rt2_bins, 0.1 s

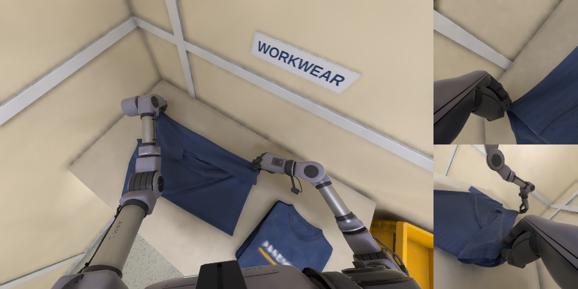R 339 -213 88, 15 28 -95, 45 83 32, 0, tips 12 46 121, 21 55 126, 5 58 126, -11 48 122, -29 50 109. L 707 246 88, 19 22 -96, -76 65 0, 0, tips 15 -52 119, 21 -57 124, 5 -55 124, -11 -53 121, -30 -54 109. Base. Camera 216 -6 763, 36 -4 -93, -11 -99 0

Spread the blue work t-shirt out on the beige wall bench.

0 131 125 122 128 128 128 255 128 128 128 128 128 128 128 128 128 128 128 128 128 128 128 131 126 122 128 128 128 255 128 128 128 128 128 128 128 128 128 128 128 128 128 128 128 128 128 128
